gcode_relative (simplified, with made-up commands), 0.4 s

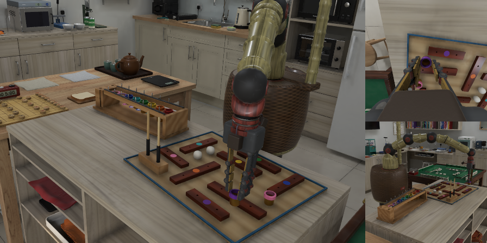R 718 451 104, 0 -1 -100, 16 -99 1, 32. Base. Camera 1350 945 607, -61 -70 -38, -76 64 5

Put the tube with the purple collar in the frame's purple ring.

G91 G1 X-20.4 Y-101.7 Z29.3 A0.0 B0.0 C0.0 S0.0
